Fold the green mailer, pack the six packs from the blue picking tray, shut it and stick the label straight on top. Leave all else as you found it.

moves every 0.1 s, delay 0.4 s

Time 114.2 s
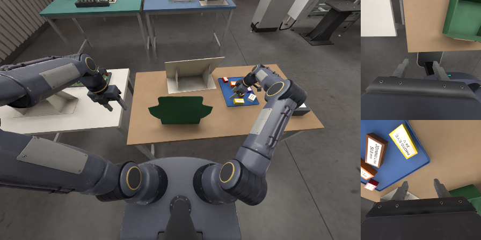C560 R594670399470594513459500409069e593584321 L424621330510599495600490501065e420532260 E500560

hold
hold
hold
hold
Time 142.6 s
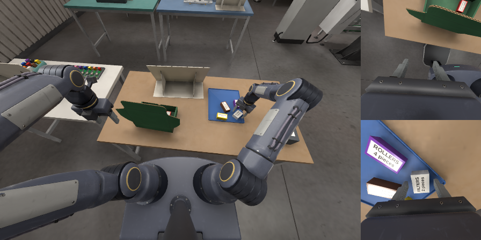C560 R606689368492599493566500425068e597577315 L423614312500600500600500499065e422533236 E500560

hold
hold
hold
hold
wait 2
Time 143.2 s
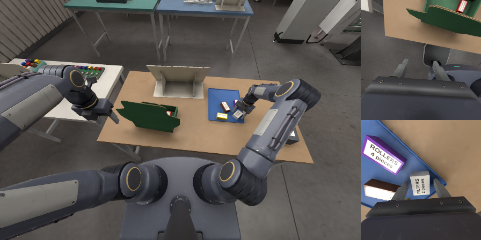C560 R606690368492599493566500425068e597578316 L423614312500600500600500499065e423533236 E500560

hold
hold
hold
R499479499
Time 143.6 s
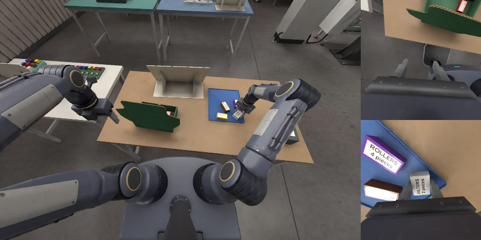C560 R606690368492599493566500425044e597578316 L423614312500600500600500499065e423533236 E500560

R499457499
R498437500500496500500
R492432498500492500500
R474437497500488500500
R454449495500487500500
R436471493499486500500
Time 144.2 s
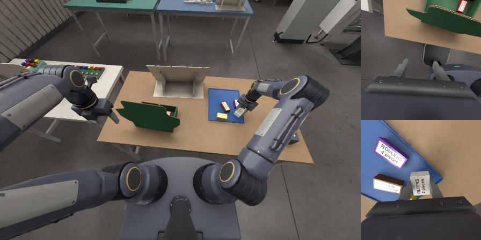C560 R606679368492599493566500425044e596573313 L423614311500600500600500499065e422533236 E500560

R428491492499486500500
R424501492499486500500e478491504
R424503492500486500500
R424503491500486501500
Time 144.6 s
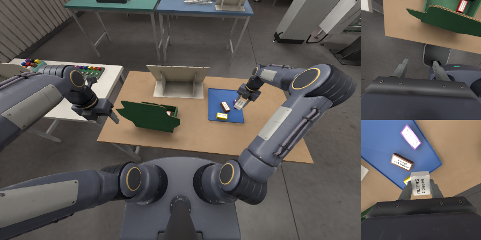C560 R593656367493600493578500437044e590557306 L423614312500600500600500499065e422533237 E500560

R424502491500486501500
R423502492500486500500
R423503494500486500500
R425505498500486501500
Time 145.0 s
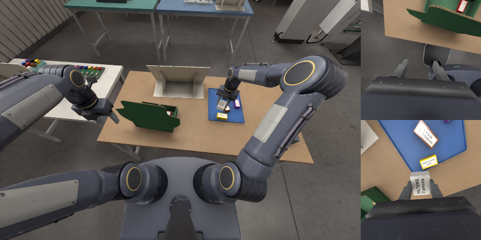C560 R562656364496599491589499454044e580552306 L423614312500600500600500499065e423533236 E500560

R424505502500487501500
R425505507501492500500e457519522
R424506509
R425507511
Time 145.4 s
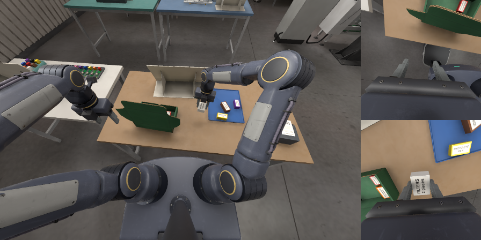C560 R531657361498599489596499473044e567552312 L423614312500600500600500499065e423533236 E500560

R425506511500500501500
R428506511
R431506510
R441505508
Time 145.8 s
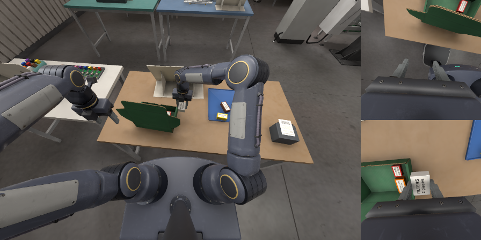C560 R499660365499599489598499482044e549560321 L423614312500600500600500499065e423533236 E500560

R453504507
R476502504
R492500501
hold
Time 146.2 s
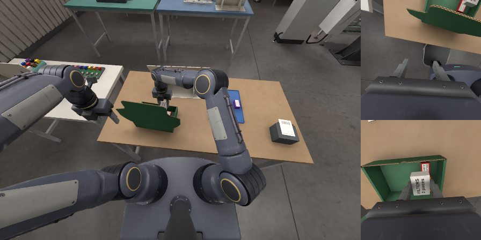C560 R469663369499599489598500483044e526573325 L423614311500600500600500499065e423533236 E500560

hold
hold
hold
R502499500
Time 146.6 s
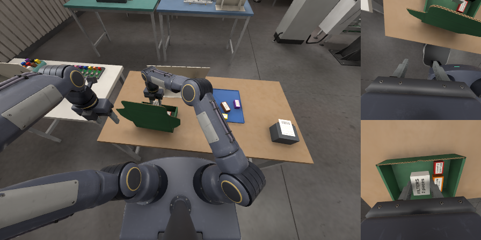C560 R460664371498599489598500482044e515582325 L423614311500600500600500499065e423533236 E500560

hold
R502499499
hold
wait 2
R501518500
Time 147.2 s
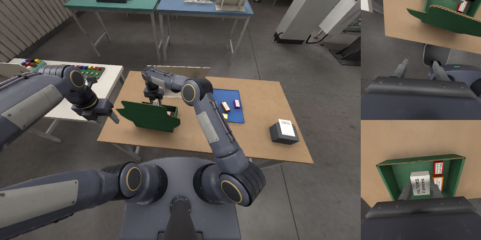C560 R460664371498599489598500482044e515582325 L423614311501600500600499499065e423533236 E500560

R501537500
R501550499
R500548499
R501542498
R501530499501500500513
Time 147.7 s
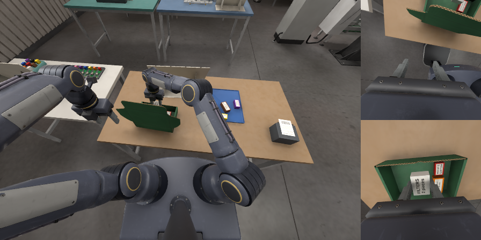C560 R460668371498599489598500482044e515583325 L423614312500600500600500499065e423533236 E500560

R501517500
hold
hold
hold
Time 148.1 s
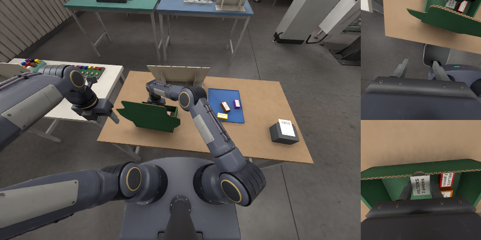C560 R460687371498599489598500483044e513595327 L423614311500600500600499499065e423533236 E500560

hold
hold
hold
R501477499
R501454499e509473498
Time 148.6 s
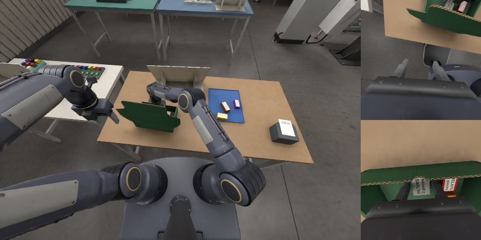C560 R460690371499599490598500482057e512598328 L423614311501600500600499499065e423533236 E500560

R501432499
R507429497
R526435494
R550455490
R570477488
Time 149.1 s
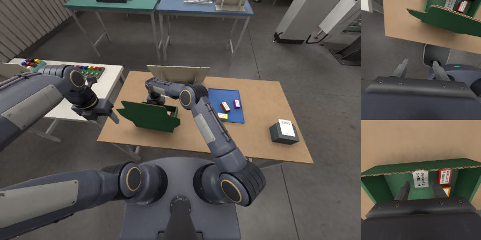C560 R460678371498599490598500482057e514592327 L423614311501600500600499499065e423533236 E500560

R577495486499503500503
R578503485498519501500
R572503486497537502500
R567503487496548503500
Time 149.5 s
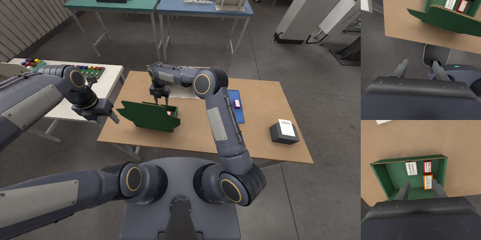C560 R474655369498600490598500482057e525571324 L423614312501600500600499499065e423533236 E500560

R565503490496552503500e543482482
R565503495496553503500
R566503502497553504500
R567503510498554504500
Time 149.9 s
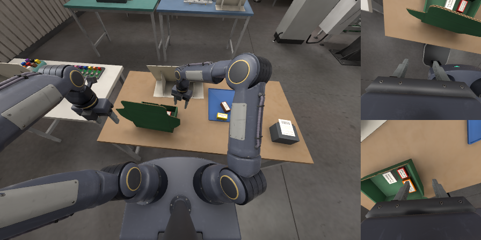C560 R504656363492599489586501450060e547557319 L423614312501600500600499499065e423533236 E500560

R566502517499553504503
R564502521500552504500
R566503524501553504504
R565503524502553504500
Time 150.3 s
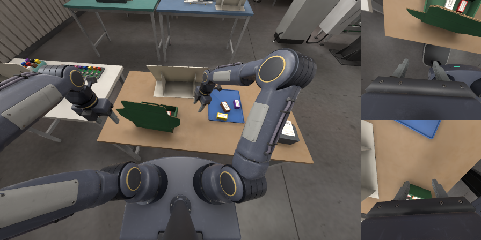C560 R531658362480598495527501404060e564550311 L423614312501600500600499499065e423533236 E500560

R565505523503552504500
R563514520504552503500
R559526517504550502500
R544535510502534501500e510522517
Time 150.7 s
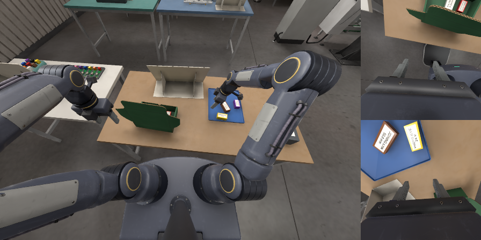C560 R558659372477597512453500412064e573549307 L423614312500600500600500499065e423533236 E500560

R529537503501516500500e515524516
R513524499e511516509
R504509499501500500500e504506504
Re500501501
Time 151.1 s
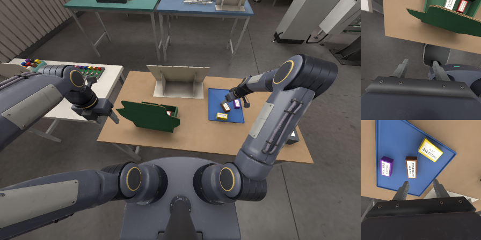C560 R583667380488595530406500465064e576553309 L423614312500600500600500499065e423533236 E500560

R499499499
hold
hold
hold
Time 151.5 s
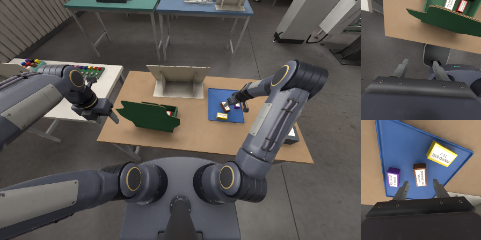C560 R588675380490595531404499471064e580559313 L423614311500600500600500499065e423533236 E500560

R499499499
R498499499
hold
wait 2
R501509498
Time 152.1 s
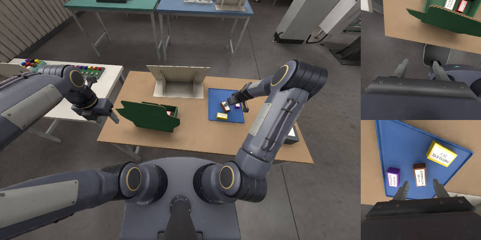C560 R588675380490595531404500471064e580559313 L423614312500600500600500499065e423533236 E500560

R502519497
R502527496
R501526498
R501524498
R500519499
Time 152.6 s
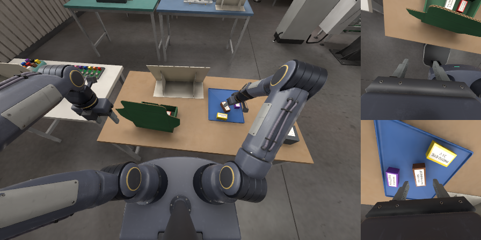C560 R588676380490595531404500471064e580560314 L423614312500600500600500499065e423533236 E500560

R500511499
hold
hold
R500499499500500500464
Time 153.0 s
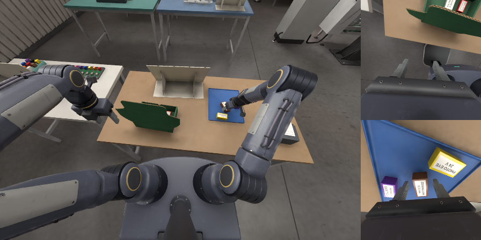C560 R588687379490595531404499471064e583567318 L423614312500600500600500499065e423533236 E500560

hold
hold
hold
hold
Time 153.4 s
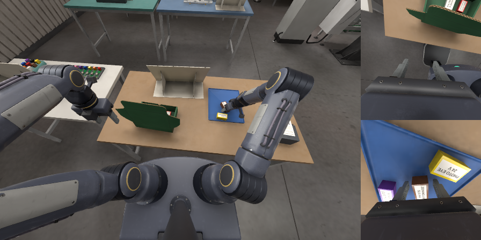C560 R588690379490595531404500471064e584569319 L423614312500600500600500499065e423533236 E500560

hold
hold
hold
R500479500
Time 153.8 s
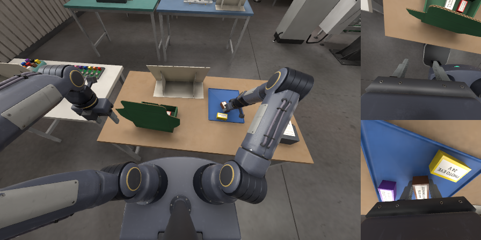C560 R588690379490595531404500471039e584569319 L423614312500600500600500499065e423533236 E500560

R500459500500498500500
R498442499501487500500
R494439496500474500500e506471471
R485442493500462500500
R474449489500454500500
R459464484500449500500
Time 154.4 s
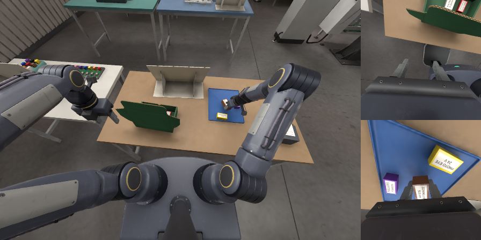C560 R588680379489595531405500468039e582564316 L423614311500600500600500499065e423533236 E500560

R449480479500449500500
R444493476500450501500
R442499475500449501500
R442502474500449500500
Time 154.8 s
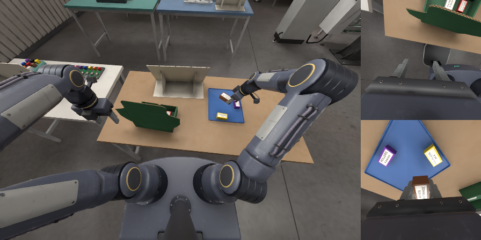C560 R580657376475595521437500423039e584553305 L423614312500600500600500499065e422533236 E500560

R443502475500449500500
R445502476500450501500e485508517
R446502477500451501500e482510519
R445502480500450500500e475511522
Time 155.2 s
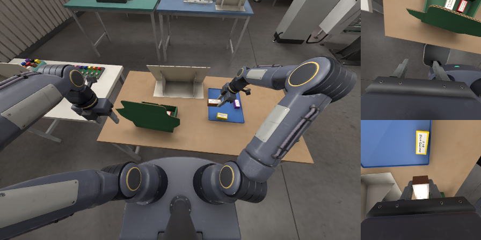C560 R558655367468595499504500400039e583552305 L423614312500600500600500499065e423533236 E500560

R445502484500451500500
R444503491500455500500
R442505497500463501500
R435505503500477501500
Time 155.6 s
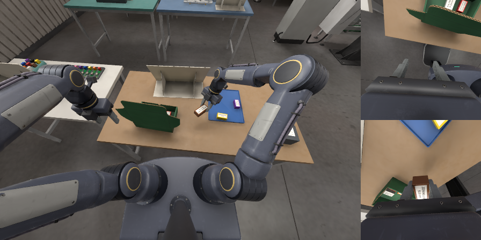C560 R535656357476595478569500428039e576555311 L423614312500600500600500499065e423533236 E500560

R430506507
R427506510500499500500
R426507511
R428506511
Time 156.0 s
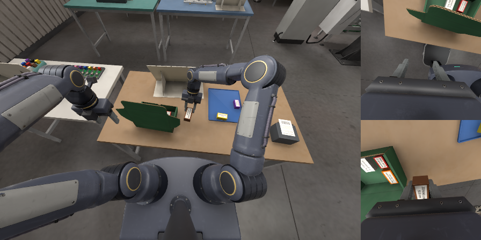C560 R511659355493594468598500479039e561561321 L423614312500600500600500499065e423533236 E500560

R433506510
R443505508
R455504506
R475501504
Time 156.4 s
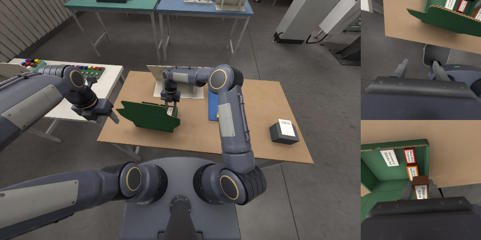C560 R481661359495594467599500483039e538572328 L423614311500600500600500499065e423533236 E500560

hold
hold
hold
hold
